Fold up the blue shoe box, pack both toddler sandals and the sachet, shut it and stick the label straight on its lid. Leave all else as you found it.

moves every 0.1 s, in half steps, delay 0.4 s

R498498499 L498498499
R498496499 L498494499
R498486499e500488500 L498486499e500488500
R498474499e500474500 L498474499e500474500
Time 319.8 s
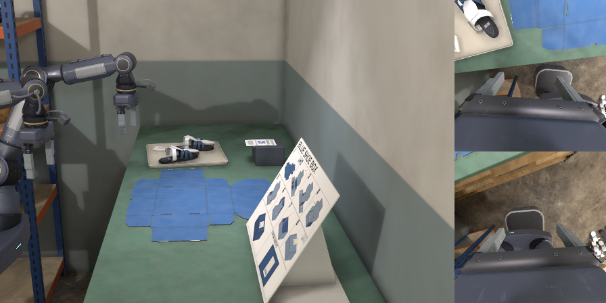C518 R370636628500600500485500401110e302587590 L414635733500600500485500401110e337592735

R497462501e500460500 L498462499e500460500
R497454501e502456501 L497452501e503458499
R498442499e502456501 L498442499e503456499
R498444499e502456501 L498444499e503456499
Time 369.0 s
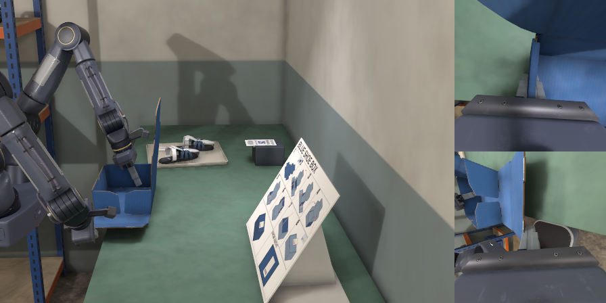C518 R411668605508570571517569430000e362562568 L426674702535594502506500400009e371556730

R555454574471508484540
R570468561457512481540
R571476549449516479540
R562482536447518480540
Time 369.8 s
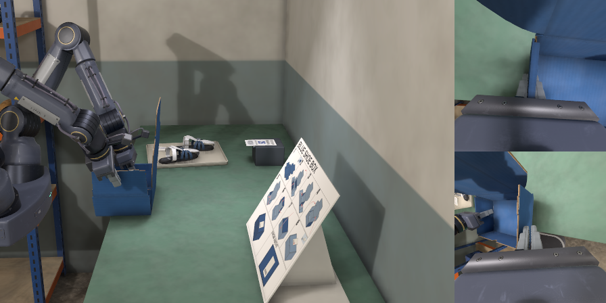C518 R426644630527588539519535408019e350548585 L426674702535594502507500400009e371556730

R500496524478512497500
R498508534
R495520540498502500500
R495530542
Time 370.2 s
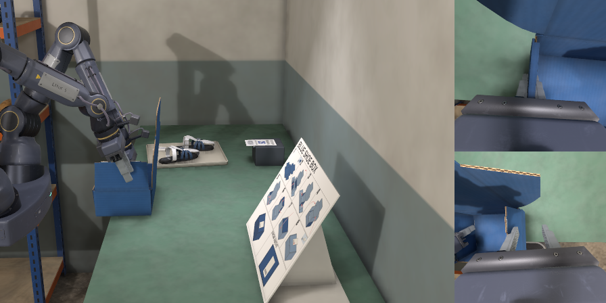C518 R431641635537593507509504400050e354546595 L426674702535594502507500400009e371556730

R496540536
R494548526
R495554516
R496554504498500502494
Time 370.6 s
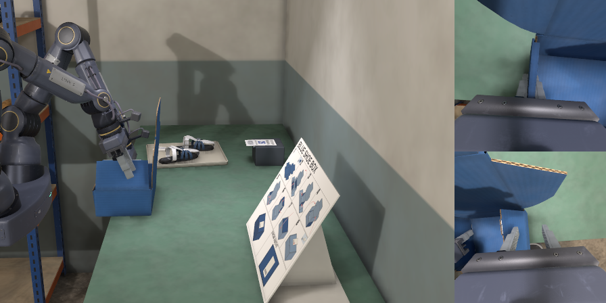C518 R431644643538592502506500400050e359546600 L426674702535594502507500400009e371556730

R498554500
R498556500
R498562500
R496568498e540520535
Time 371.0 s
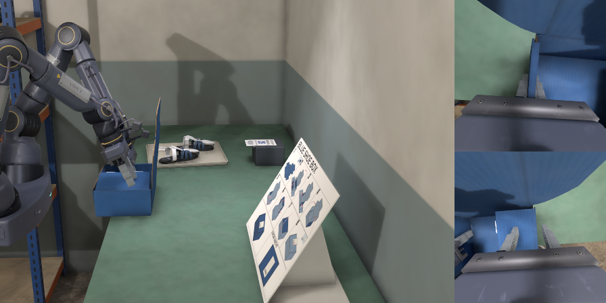C518 R431654647538592502506500400050e365548606 L426674702535594502506500400009e371556730

R496562498e538520537
R498550496500500500460
R500528498500500500460
R498512498500500500469
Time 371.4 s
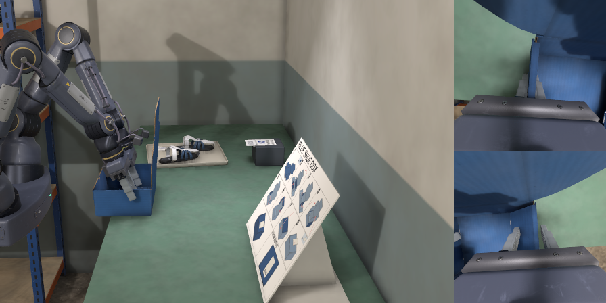C518 R431666647538593502506500400044e372551613 L426674702535594502506500400009e371556730

hold
R498508500
R498506498
R498504494
